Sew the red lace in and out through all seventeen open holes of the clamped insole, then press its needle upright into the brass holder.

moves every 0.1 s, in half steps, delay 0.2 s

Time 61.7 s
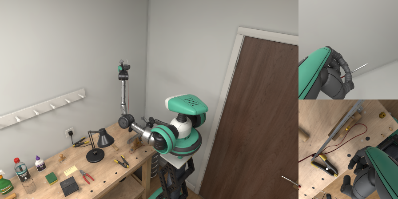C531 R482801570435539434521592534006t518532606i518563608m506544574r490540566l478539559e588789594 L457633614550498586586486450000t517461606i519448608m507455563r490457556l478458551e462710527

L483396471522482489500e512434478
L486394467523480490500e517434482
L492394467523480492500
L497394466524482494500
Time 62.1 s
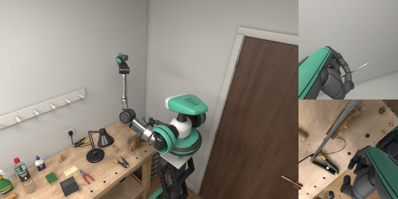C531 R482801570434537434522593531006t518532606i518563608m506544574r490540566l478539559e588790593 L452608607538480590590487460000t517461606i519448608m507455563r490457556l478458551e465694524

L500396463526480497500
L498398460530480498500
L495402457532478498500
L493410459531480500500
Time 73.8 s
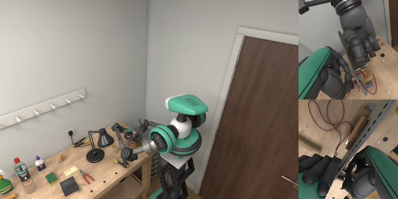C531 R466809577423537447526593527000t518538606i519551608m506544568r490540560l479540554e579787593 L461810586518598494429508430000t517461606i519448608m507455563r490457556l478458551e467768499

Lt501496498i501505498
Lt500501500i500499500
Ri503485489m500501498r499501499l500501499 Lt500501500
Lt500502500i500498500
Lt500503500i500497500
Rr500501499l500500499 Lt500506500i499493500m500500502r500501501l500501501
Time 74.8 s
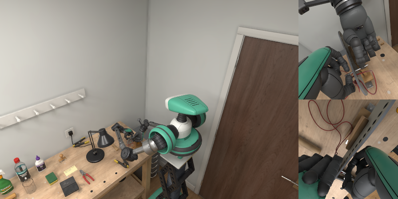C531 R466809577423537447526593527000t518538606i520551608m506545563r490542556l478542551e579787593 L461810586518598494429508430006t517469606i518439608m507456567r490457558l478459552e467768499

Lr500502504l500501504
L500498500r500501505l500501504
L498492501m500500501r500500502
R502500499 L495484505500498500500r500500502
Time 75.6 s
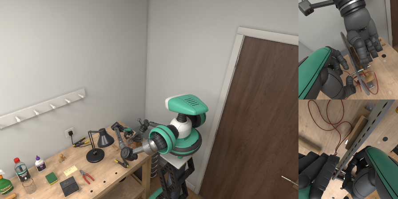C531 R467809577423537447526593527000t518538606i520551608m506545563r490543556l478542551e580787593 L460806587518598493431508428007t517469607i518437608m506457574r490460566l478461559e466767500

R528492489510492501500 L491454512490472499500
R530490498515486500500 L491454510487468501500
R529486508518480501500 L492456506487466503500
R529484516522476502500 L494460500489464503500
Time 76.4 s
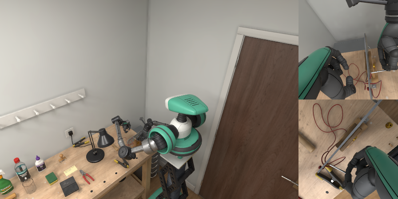C531 R478805577434547441516585550000t518538606i520551608m506545563r490543556l478542551e587785601 L457790588521597487468494405007t517469607i518437608m506457574r490460566l478461559e462763495

R525484521521470508500 L499482458489466501500
R527484522521472508500 L501482457490464499500
R527484522520472510500 L503484459488464499500
R527484522522472510500 L504484464486466498500
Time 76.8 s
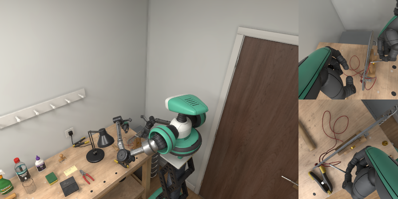C531 R484802581445554436500576564000t518538606i520551608m506545563r490543556l478542551e592782608 L456785580523596485493487401007t517469607i518437608m506457574r490460566l478461559e461762485

R525482521523472508500 L509488473486466498500
R526482519525474507500 L515492483488466499500
R526482519525476507500 L524500496488466499500
R526484519527478507500 L531504506486466496500
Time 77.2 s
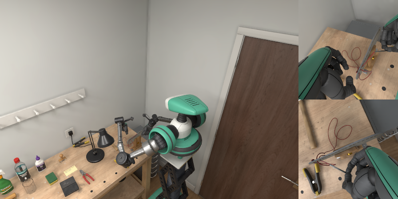C531 R490799586454561435482565574000t517539606i520551608m506545563r490543556l478542551e598779613 L458783573528595483517478404007t517469607i518437608m506457574r490460566l478461559e461761480

R521482520529478506500 L538506514486466496500
R517478521529480506500t503515490i503485488r500501500 L540508519486466496500
R511476522532480505500 L542508522486466496500
R504476522532482503500e497474526 L540508521486466498500e503504536
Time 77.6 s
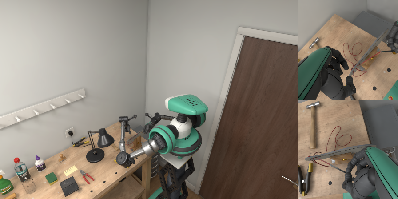C531 R494796589461571441468550581000t517539606i520551608m506545563r490543556l478542551e601775617 L463783574533593482537470412007t517469607i518437608m506457574r490460566l478461559e462762482

R498474522535484501500 L537508518488470499500
R494472523535484499500 L533508515488472499500
R491472518535484499500 L528506512490478497500
R490472516535484499500 L518504509494484500500
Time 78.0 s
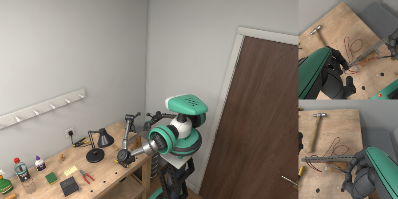C531 R496791595466584457455526585000t517539606i519551608m506545563r490543556l478542551e600769623 L473785579539590482557461428007t517469607i518437608m506457574r490460566l478461559e463764491

R487476509536484497500 L511502505
R484482500534482497500 L506500502498496499500
R480490488534482497500
R477494479534480499500
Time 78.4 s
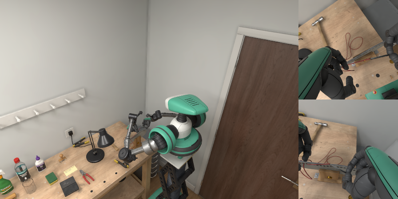C531 R494786599472593476445505583000t517539606i519551608m506545563r490543556l478542551e594766625 L476786580541590483564458436007t517469607i518437608m506457574r490460566l478461559e464765494

R476496475529482500500
R478498475525482499500
R484498481519486499500
R491500489512490501500
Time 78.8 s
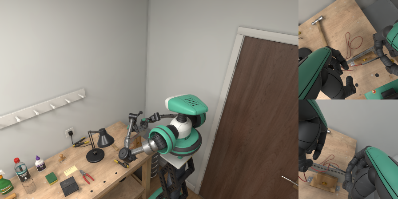C531 R489785595475597494435488575000t517539606i519551608m506545563r490543556l478542551e587765625 L477786580542589483564457436007t517469607i518437608m506457574r490460566l478461559e464765494

R495500495
hold
hold
hold
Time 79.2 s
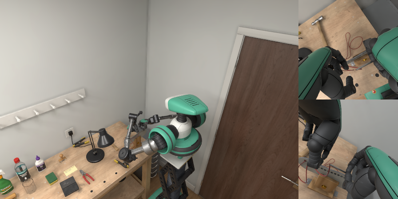C531 R487785594475597500430482569000t517539606i519551608m506545563r490543556l478542551e585765624 L477786580542589483564458436007t517469607i518437608m506457574r490460566l478461559e464765494

L503500503
L506500508
L513500514
L518500519499498502500
L521500520
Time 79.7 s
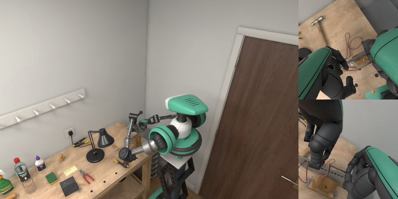C531 R487785594475597499430482569000t517539606i519551608m506545563r490543556l478542551e585765624 L477786581542589483564457436007t517469607i518437608m506457574r490460566l478461559e464765496

L518500517
R501498498501500498500 L511500511
L505500505
L502500501
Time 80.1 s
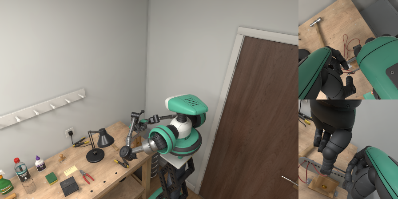C531 R487785594475597499430483569000t517539606i519551608m506545563r490543556l478542551e585765624 L481786585541589483565458437007t517469607i518437608m506457574r490460566l478461559e465765500

R500500500t504515490
hold
hold
Lt500495500i500505500
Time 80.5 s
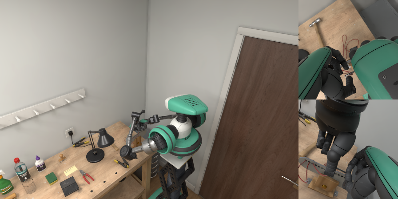C531 R487785593476597500430483569000t517538606i519551608m506545563r490543556l478542551e584765624 L482786585541589483565458437007t517469607i518437608m506457574r490460566l478461559e465765500

hold
R500500500 Li500505500
Li501506500
Lt500499500i501506500
Lt500499499i501506499
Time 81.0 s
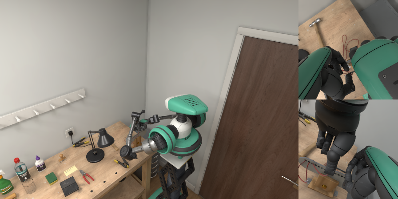C531 R487785593476597500430483569000t517538606i519551608m506545563r490543556l478542551e585765624 L482786585541590483565458437000t517464607i518442608m506457574r490460566l478461559e465765500

Lt500497499
Lt500497500i500501500
Lt500499499i500503498
Lt501496497i501507496m500500498r500500498l501499498
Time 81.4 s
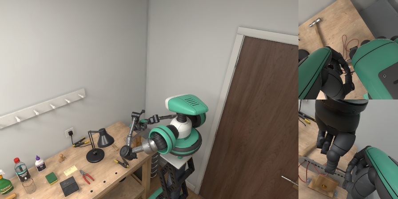C531 R487785593476597499430483569000t517538606i519551608m506545563r490543556l478542551e585765624 L482786585541590483565458437000t517463606i519448608m506457574r490460566l478461559e465765500

Lt501499498i501504497m500500497r500500497
Lt501497499i501504498
Lt500496499i501504498r500499498l500500499
Lm500500499l500500499
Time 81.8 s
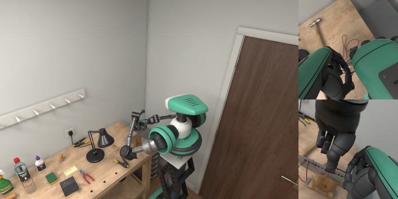C531 R487785593476597500430483569000t517538606i519551608m506545563r490543556l478542551e585765624 L482786585541590483565458437000t518462606i519449607m506457572r490460564l479460558e465765500

Lt500496498i500505497l500500499
Rt502508496i501492495 Lm500500499r500500499
Rt499500500i500499500 Li501505497m500500499l500500499
Rt499499500i499501500
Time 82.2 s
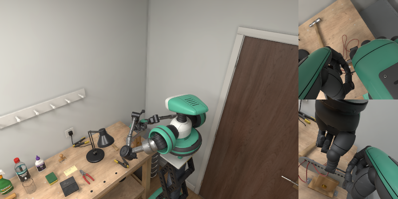C531 R487785593476597500430483569000t517538606i520551608m506545563r490543556l478542551e585765624 L482786585541589483565458437000t517462606i519449608m506456570r490459562l479460556e465765500

Rt499498500i498502500 Lt501494497i502506496m500500499r500500499
Rt500498499i499503500
Rt501497500i500503500 Lt501493496i501508495m500500499l500500499
Rt501491501i499510499m500499504r500498503l500499503
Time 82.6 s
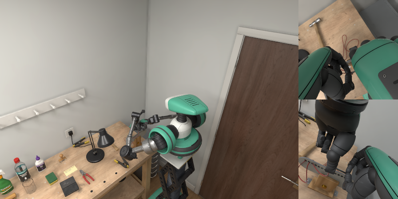C531 R487785593476597499430483569000t517537606i519552608m506545563r490543556l478542551e585765624 L482786585541590483565458437000t518462606i522449608m506456569r490459561l478460556e465766500

Rt500494501m500498507r500499503 Lt501492496i499508495m500500499r500499499
Rt500498500i499506500m500498507r500498506l501498506 Lt502491495i502509494
Rm500500506r500499504l500499504
Rt500502500m500501504l500500503 Lt502489494i501510493m500499498r500500499l501499499
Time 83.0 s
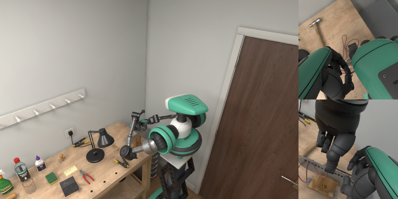C531 R487785593476597500430483569008t517530607i518562608m506543568r490542559l478541553e585765624 L482786585541589483565458437000t517462606i520449608m506456568r490459561l478460555e465765500

Rt500501500m500501503r500500502l500500502
R505498503r500500502 Li502511492r499500498l500499499
R512494509r500500502 Lt503488493i502512491m500500499l500500499
R520490520500498500500r500500502l501500501 L500492500502500499500
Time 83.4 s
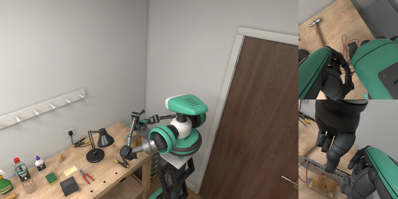C531 R487785594476597500430483569007t518531607i518563608m506544573r490541563l478540558e585765624 L482786585541590483565458437000t517462606i520449608m506456566r490459560l479459554e465765500

R525488530500494500500e542480522 L502478501505500495500t503487493i503513491m500500499r500499499l500500499
R523490539500488500500r500499501e549472526 L502456501509500488500t503486492i503513490r500499499e489488493
R513492543501482498500l500499501 L504434499515498481500e479476486
R499498543499474496500 L506416500520498479500t503485491i503514489m500500499r500499499l501499499e481478487
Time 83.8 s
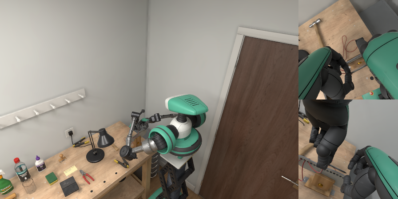C531 R491784597476597499429483568006t517532606i518563608m506544574r490541565l479540559e590763627 L482784586542589484565458436000t517462606i519449608m506456565r490458558l478459553e465765500

R485502541498468493500 L510402501523500475500e491486495
R474506541496464491500 L512396501524502473500t503484490i503515488m500500498e493486502
R471514538495464488500 L514394502524502473500e484474498
R468518533493464486500 L516396500523502475500e482472499
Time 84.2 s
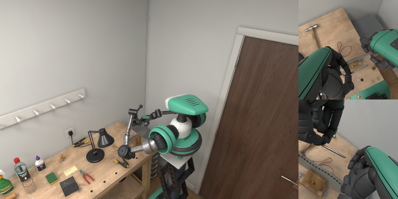C531 R491783606479598495418485555006t517532606i518563608m506544574r490540566l478539560e598757631 L484768586555583496559458431000t517462606i519449608m506455564r490457557l479458552e462761498

R465518530492464485500 L515394500523502475500
R463516523492464485500 L513394497523502477500
R462518517493464488500 L511392497525500478500
R462518504494462492500 L507392498525500478500
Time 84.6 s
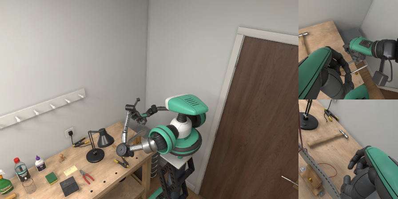C531 R485787612492599486405497532006t517532606i518563608m506544574r490540566l478539560e594753633 L487746587569572509551461423000t517462606i520449608m506455563r490457557l479458552e459757498

R462520496493462494500 L503392497524498480500
R459520489492464498500 L500392494524498480500
R459520485493464502500 L500392492526498480500
R460518481497464505500 L498392491526498480500
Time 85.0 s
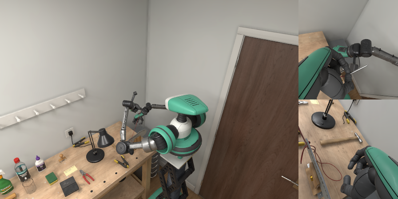C531 R476791614505598480400505502006t517532606i518563608m506544574r490540566l478539560e581753631 L489720587579557522546468417000t517462606i520449608m506455563r490457557l479458552e458752504

R462518479497462510500 L498392491526498480500i503516488m500499500r500500499l500500499
R462520479499462512500 L497392489524500480500
R462522481499462512500 L495392488524500480500
R462520481501464513500 L493394486526498482500
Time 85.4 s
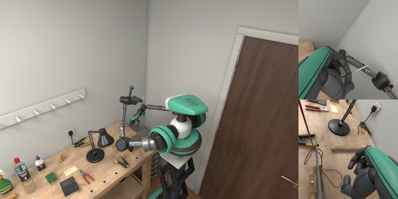C531 R469795610507597478402502479006t517532606i518563608m506544574r490540566l478539560e573754628 L489700585585542531543477413000t517462606i520449608m506455563r490457557l479458552e457749507

R460518481501464513500 L488394484526496482500
R462518481501464511500 L484394483526496482500
R465516482502468507500 L480396482526496482500
R473512486501474504500 L479396478525496484500e501468521
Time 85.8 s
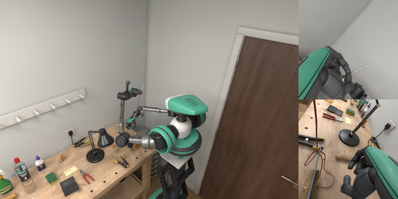C531 R460800606504598479413493451006t517532606i518563608m506544574r490540566l478539560e558754619 L487674583589523539542488410000t517462606i519449608m506455563r490457556l478458551e456740513

R482508489501482502500 L478396475525496484500
R489504495501488502500 L480396474525496484500
L483398472525496484500
R499500498500498500500 L483398471525496484500
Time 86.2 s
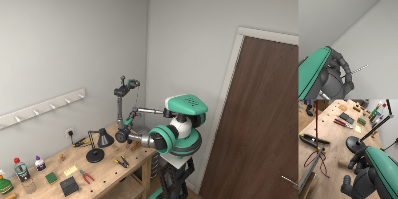C531 R455802603505598480423491437006t517532606i518563608m506544574r490540566l478539560e551751613 L483654579590507543543498410000t517462606i519449608m506455563r490457556l478458551e456734516

R500500500 L484398467525496484500
L485398465525496484500
L486398461525498484500
L486400461525498484500
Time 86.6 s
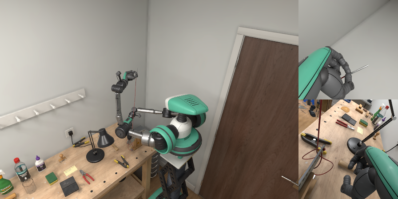C531 R454802603505598481424491435006t517532606i518563608m506544574r490540566l478539560e548750611 L478630572588487545546510412000t517462606i519449608m506455563r490457556l478458551e456722519

L488400459525500484500
L491402458525500484500
L491402456525500484500
L492402452524500482500
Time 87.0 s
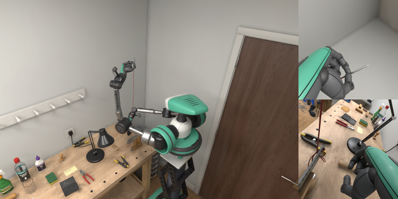C531 R454802603505598481424491435006t517532606i518563608m506544574r490540566l478539560e548750611 L476611565586472542548519415000t517462606i519449608m506455563r490457556l478458551e457714520

L493404448524498482500
L496406445523498483500
L501408442525498486500
L508412440524498488500
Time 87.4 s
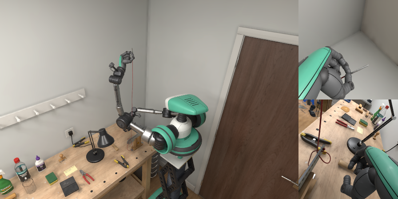C531 R454802603505598481424491435006t517532606i518563608m506544574r490540566l478539560e548750611 L473588554581454536552529419000t517462606i519449608m506455563r490457556l478458551e460700520

L513416435522498487500
L518420432522498489500
L523424432521498491500
L525432432521498493500
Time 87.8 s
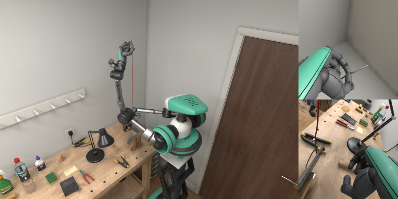C531 R454802603505598481424491435006t517532606i518563608m506544574r490540566l478539560e548750611 L474571542577444529555536425000t517462606i520449608m506455563r490457556l478458551e462692518

L526438435519500493500
L527444437519500493500
L529448439516500494500
L528452443516502496500
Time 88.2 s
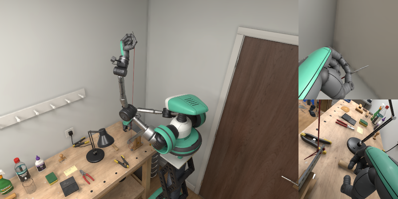C531 R454802603505598481424491435006t517532606i518563608m506544574r490540566l478539560e548750611 L479555526574435520558544431000t517462606i520450608m506455563r490457556l478458551e468680514

L530454442516502496500
L530456442514502495500
L533460440514502495500
L533462440516504496500t504484490
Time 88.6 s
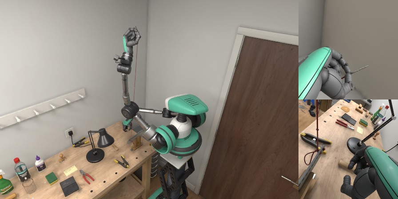C531 R454802603505598481424491435006t517532606i518563608m506544574r490540566l478539560e548750611 L485545514572431512559550436000t517462606i519449608m506455563r490457556l478458551e472673510

L533462440516504496500
L533462440514502495500
L535462441514502495500
L535464441516502496500
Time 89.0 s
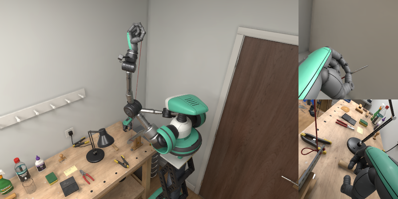C531 R454802603505598481424491435006t517532606i518563608m506544574r490540566l478539560e548750611 L491538503570429504558555440000t517462606i519449608m506455563r490457556l478458551e476668508

L537466442516502496500
L536470443514502495500
L535474447513502497500
L532478451511502497500
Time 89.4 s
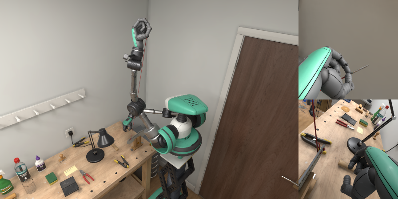C531 R454802603505598481424491435006t517532606i518563608m506544574r490540566l478539560e548750611 L499530489568427495559560446000t517462606i519449608m506455563r490457556l478458551e484661502

L531480453511502497500
L528482458509502498500
L523486467509502498500
L516490478
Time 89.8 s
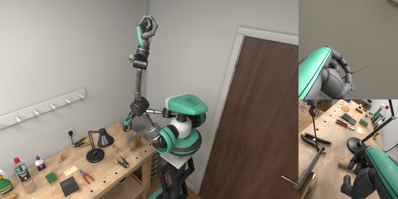C531 R454802603505598481424491435006t517532606i518563608m506544574r490540566l478539560e548750611 L505526479567427488560563450000t517462606i519450608m506455563r490457556l478458551e489657498

L509494488
hold
hold
hold
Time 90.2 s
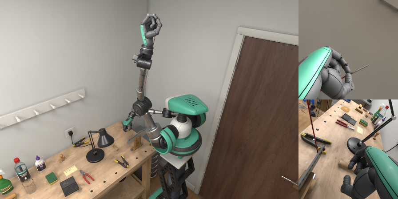C531 R454802603505598481424491435006t517532606i518563608m506544574r490540566l478539560e548750611 L508524474566427485560564451000t517462606i519449608m506455563r490457556l478458551e491656496

L500498500
hold
hold
hold
